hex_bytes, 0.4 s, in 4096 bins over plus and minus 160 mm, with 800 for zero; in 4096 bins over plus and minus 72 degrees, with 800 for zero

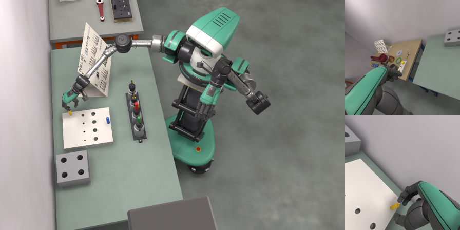R -480 1710 1077, 1 100 1, -92 1 -40, 25, tips 15 27 125, 24 66 126, 6 67 126, -10 40 66, -21 39 60. L 245 1294 846, 0 100 0, 47 0 88, 96, tips 15 12 123, 21 -106 124, 4 -106 125, -13 -107 122, -28 -104 102. Base. Camera 1834, 7 85 52, 100 -8 0

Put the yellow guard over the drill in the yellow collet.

79C8DE84C7FD801850BF0800800800800800800800800800800800800800800800800800800800800800000800800800800800800800800800800800800800800800800800800
